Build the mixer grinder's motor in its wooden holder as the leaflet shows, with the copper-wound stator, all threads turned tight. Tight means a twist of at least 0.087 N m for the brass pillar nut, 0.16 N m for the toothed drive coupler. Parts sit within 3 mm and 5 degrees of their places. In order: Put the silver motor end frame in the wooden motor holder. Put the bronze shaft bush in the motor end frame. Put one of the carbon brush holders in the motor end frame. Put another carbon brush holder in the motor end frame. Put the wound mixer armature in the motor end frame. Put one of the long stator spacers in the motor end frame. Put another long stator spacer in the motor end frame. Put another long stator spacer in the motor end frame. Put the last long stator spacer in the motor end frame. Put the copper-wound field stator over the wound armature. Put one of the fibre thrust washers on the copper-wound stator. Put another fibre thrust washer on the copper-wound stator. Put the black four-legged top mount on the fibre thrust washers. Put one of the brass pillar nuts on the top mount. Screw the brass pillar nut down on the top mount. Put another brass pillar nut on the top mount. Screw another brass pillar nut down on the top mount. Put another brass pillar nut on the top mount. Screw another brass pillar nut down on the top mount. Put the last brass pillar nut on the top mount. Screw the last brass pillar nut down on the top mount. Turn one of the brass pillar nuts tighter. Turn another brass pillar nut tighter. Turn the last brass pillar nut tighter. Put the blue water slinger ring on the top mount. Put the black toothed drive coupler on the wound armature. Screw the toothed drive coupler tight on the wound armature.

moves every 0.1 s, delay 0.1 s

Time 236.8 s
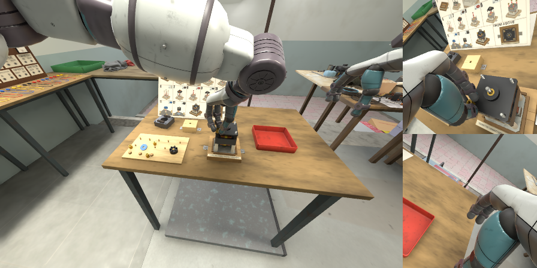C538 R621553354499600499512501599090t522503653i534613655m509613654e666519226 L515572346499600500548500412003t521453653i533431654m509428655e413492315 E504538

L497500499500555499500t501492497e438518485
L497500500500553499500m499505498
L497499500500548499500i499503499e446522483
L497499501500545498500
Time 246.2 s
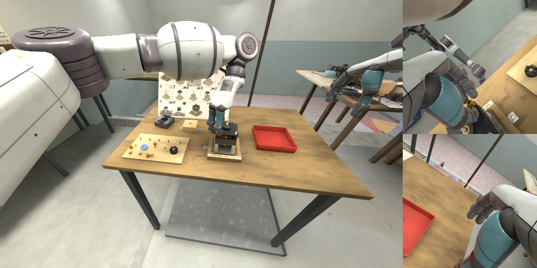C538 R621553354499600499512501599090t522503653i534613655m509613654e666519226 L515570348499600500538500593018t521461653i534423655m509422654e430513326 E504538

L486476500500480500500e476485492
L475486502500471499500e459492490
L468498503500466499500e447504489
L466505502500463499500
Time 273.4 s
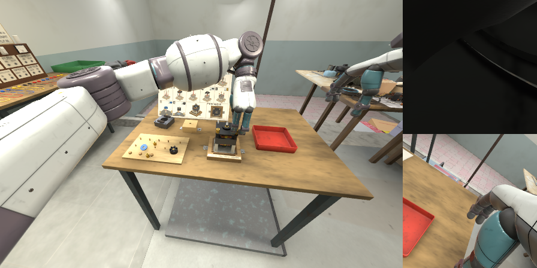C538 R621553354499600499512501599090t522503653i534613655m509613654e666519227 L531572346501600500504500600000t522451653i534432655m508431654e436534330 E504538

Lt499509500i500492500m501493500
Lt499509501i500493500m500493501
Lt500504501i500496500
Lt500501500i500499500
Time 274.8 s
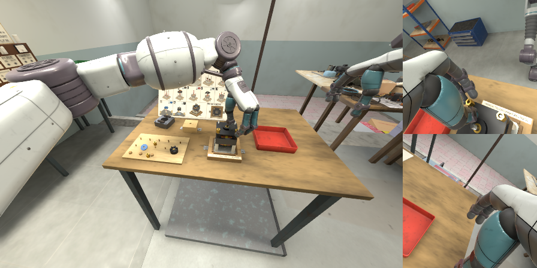C538 R621553355499600499512501599090t522503653i534613655m509613654e666519226 L531572345497600501422497563015t521460653i534424655m509424654e411529325 E504538

L500500497500452498500e454481481
L500499498501457497500
L500499498501460498500e473467482
L499499498501463498500
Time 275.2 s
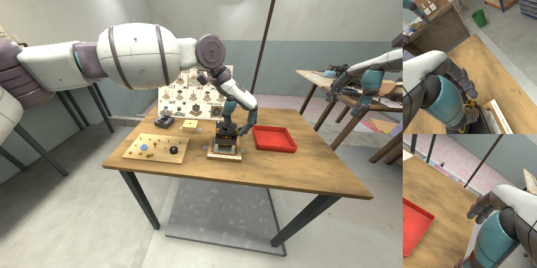C538 R621553354499600499512501599090t522503653i534613655m509613654e666519226 L531572344498600500400498502015t521460653i534424655m509424654e397518318 E504538

L500499498501465498500
L501500498501466499500e496463487
L500500499500466499500e502474492
L501500499501466499500e504495500
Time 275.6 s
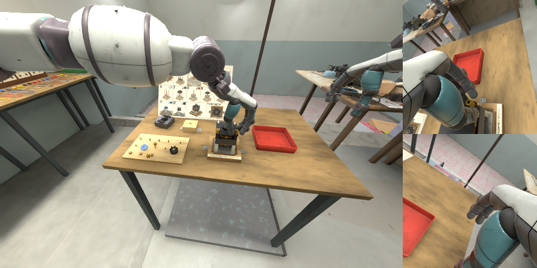C538 R621553355499600499512501599090t522503653i534613655m509613654e666519227 L530572344499600500411499453015t521460653i534424655m509424654e395504313 E504538

L500501499501465500500e508506506
L501500500501464500500
L502500500501460500500
L503499499501456501500
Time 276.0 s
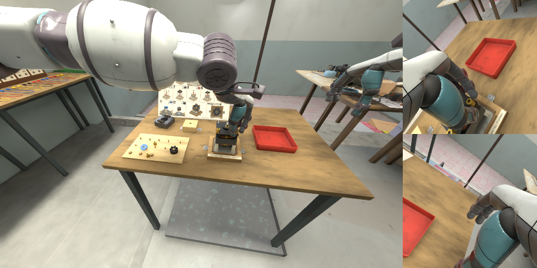C538 R621553354500600499512501599090t522503653i534613655m509613654e666519226 L531572344500600499448499415015t521460653i534424655m509424654e401503315 E504538

L503500499501451501500e551474508
L502500500501446502500
L502500500501443502500e567479508
L503500501501442502500m500501500e567486507
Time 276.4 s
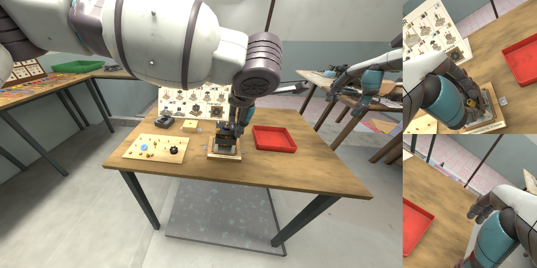C538 R621553355500600499512501599090t522503653i534613655m509613654e666519227 L531572344501600499521499402015t521460653i534424655m509425654e422495319 E504538

L502500502501442502500t500497500i500504500m500504500e564492505
L501501501500443502500t500496500i500505500m500504500
L501500500500459503500i500505500m500505500
L501500500500482503500t500496500i500505500m500499500
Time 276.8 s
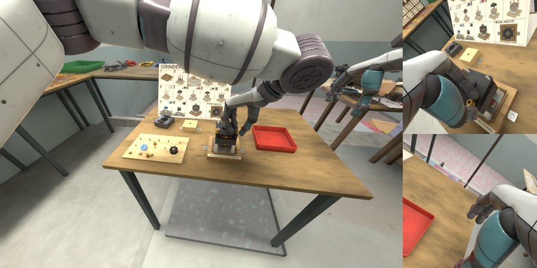C538 R621553354499600499512501599090t522503653i534613655m509613654e666519226 L532572344501600500582500443008t521457653i534428655m509428655e443495321 E504538

Lt500496500i500505500m500499500
L500500499500499501500i500506500
Lt500496500i500500499
L501500500500501500500t500496500i499500499
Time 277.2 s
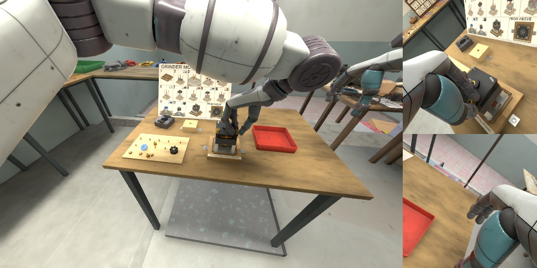C538 R621553354499600499512501599090t522503653i534613655m509613654e666519226 L532572344499600501584501446004t521453653i535431656m509427655e445495321 E504538

L500500500499517500500t501500500i499504499m500501500e488496498
L498500499500539500500t501498499i499507499m500503499
L497500498500553499500t501495498i499508498m500504498e452497495
L497500498500557499500t501493497
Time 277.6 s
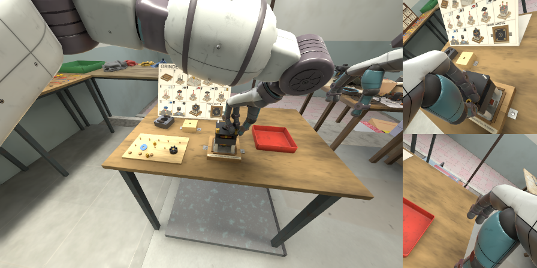C538 R621553354499600499512501599090t522503653i534613655m509613654e666519226 L532572344499600500551501414001t522452653i534433655m509428654e434494320 E504538

L498499498500558499500m499504498e437510493
L497499499500557499500t500492498e434515491
L497499499500554498500i498505498
L497499500499550498500m500503499e446522490
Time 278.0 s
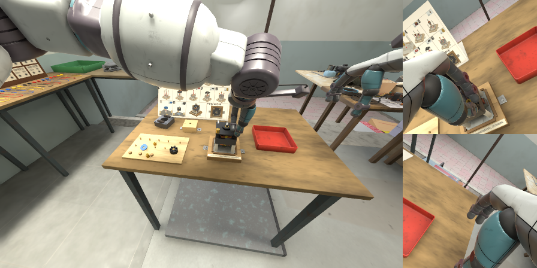C538 R621553355499600499512501599090t522503653i534613655m509613654e666519226 L531573343498600501472500404000t521451653i534434654m508429654e409500317 E504538

L497499501499546498500e457516489
L498499501499541498500
L498499502499537498500e475518495
L498499502499536498500
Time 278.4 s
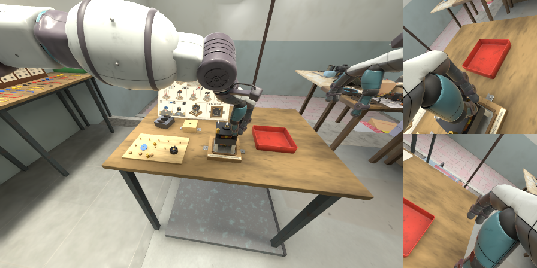C538 R621553354499600499512501599090t522503653i534613655m509613654e666519226 L530573344498600501421499438000t521451653i534434654m508429654e396506314 E504538

L499499502499535499500
L499499502499534499500e495538508
L499499502499534499500
L499499502498536499500
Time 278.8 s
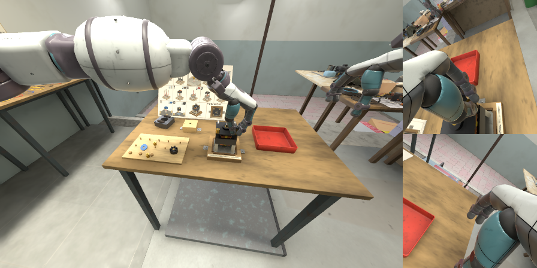C538 R621553355499600499512501599090t522503653i534613655m509613654e666519226 L530573344499600501401499484000t521451653i534434654m509429654e393520316 E504538

L500499502499539500500e519531514
L501499503499541500500
L501499502499545501500e536523517
L501500502499549501500
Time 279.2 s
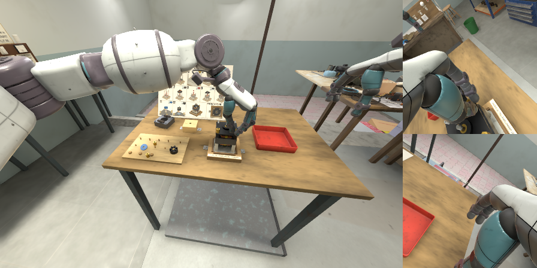C538 R621553354500600499512501599090t522503653i534613655m509613654e666519226 L530572345500600501410499543000t521451653i534434654m509429654e403532322 E504538

L502500502499553501500e555512518
L503499502499556501500
L503499501499557502500e564500513
L504500500499557502500i499506498m500504498e563491509
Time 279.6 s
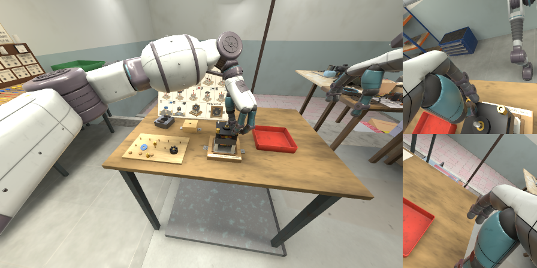C538 R621553354500600499512501599090t522503653i534613655m509613654e666519226 L531572345502600501468500595000t521451653i534434654m508429654e426536329 E504538

L503499500500541502500t501495498i499504499m500503499e546486505
L502499499500519502500t501502499i500497500m500499500
L500499499t500507500i500491500m500496500
L500499499500500502500t500508500i500490500m501495500
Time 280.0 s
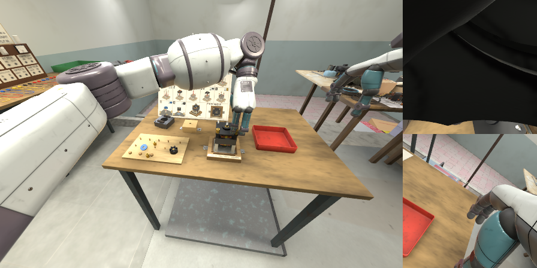C538 R621553355499600499512501599090t522503653i534613655m509613654e666519226 L531572346501600500505500600003t522454653i534431654m508428654e437533330 E504538

Lt500508501i500491500m501495501
Lt500504500i500496500
Lt500501500i500499500
Lm500501500
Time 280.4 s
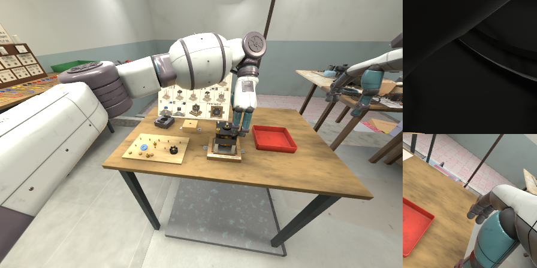C538 R621553354499600499512501599090t522503653i534613655m509613654e666519226 L531572345499600500504500600016t521460653i534424654m509424655e437533330 E504538

Lm500501500
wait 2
L499500500501477500500e477500498
L499500500501454500500e452500494
L496499500500443499500e441497491
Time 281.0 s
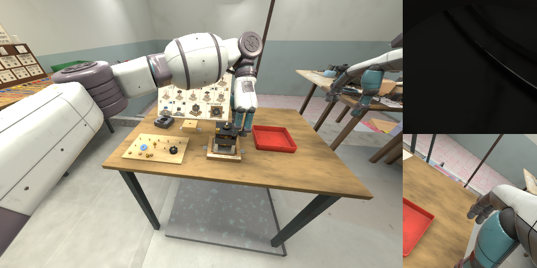C538 R621553354499600499512501599090t522503653i534613655m509613654e666519226 L531572345498600501473498596016t521460653i534424654m509424655e428532329 E504538

L497499499500442498500e438496487
L498499498500444498500e438492483
L499499497500447498500
L500499498500452498500e454480481
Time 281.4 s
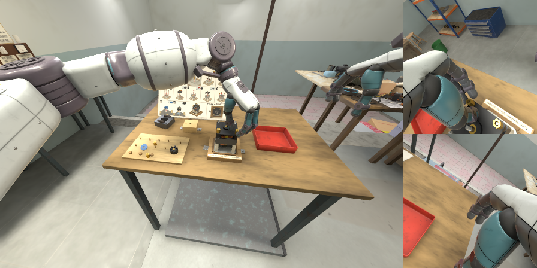C538 R621553354499600499512501599090t522503653i534613655m509613654e666519226 L531572345497600500412497547015t521460653i534424654m509424655e406528323 E504538

L500499498500457497500
L500499498501460497500e473467482
L500499498501462498500
L500498499501465499500
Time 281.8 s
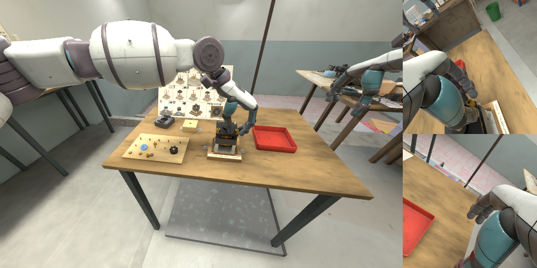C538 R621553354499600499512501599090t522503653i534613655m509613654e666519226 L531572344498600500401498489015t521460653i534424654m509424655e395514316 E504538

L500499499501466499500
L500500499501466499500e499475492
L500500498501466499500e505494500
L501500499501465500500
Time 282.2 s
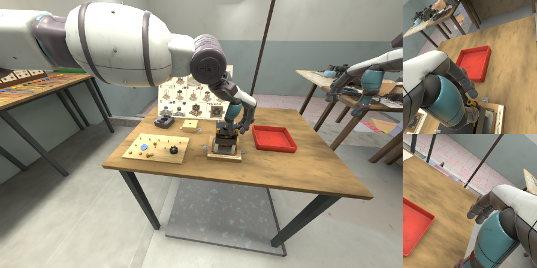C538 R621553355499600499512501599090t522503653i534613655m509613654e666519227 L531572344499600500418499443015t521460653i534424654m509424655e395506314 E504538

L501500500501464500500
L502499499501460500500
L502500499501456501500e538478507
L503500499501451501500e551475508
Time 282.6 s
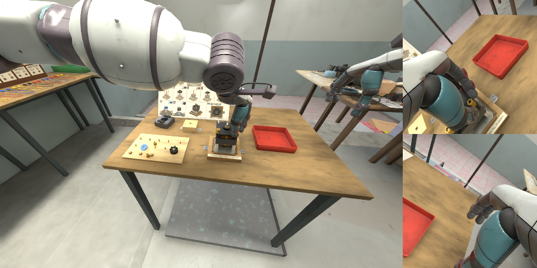C538 R621553355500600499512501599090t522503653i534613655m509613654e666519227 L531573344500600499462499407015t521460653i534424654m509424655e405500316 E504538

L503500500501446501500e561475508
L503500500501443502500
L502499501501442502500m500501500e567485506
L501500501500442502500t500497500i500504500m500504500
